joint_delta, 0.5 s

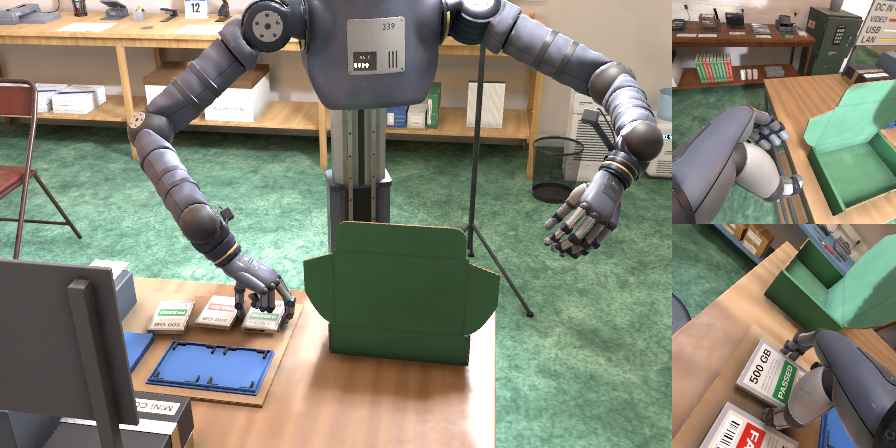R joints 9 54 -31 94 86 -54 -65, 425 -285 27, 3 0 -100, 32 95 1, 74, tips 15 3 124, 24 93 125, 6 92 125, -10 40 66, -22 39 60. L joints 49 53 -52 83 108 -51 2, 585 216 236, -22 -63 -74, -94 33 0, 50, tips 15 -14 124, 21 -79 125, 4 -79 126, -12 -80 122, -27 -82 109. Torso joints 858. Camera 1660 -313 836, -88 13 -45, 15 99 -2

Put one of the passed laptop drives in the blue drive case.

R500500500500500500499490t500505500i500493500m500496500r500500499l500500500 L500500500500500500500501t500500499i500500500m500500499r500500500l500500500
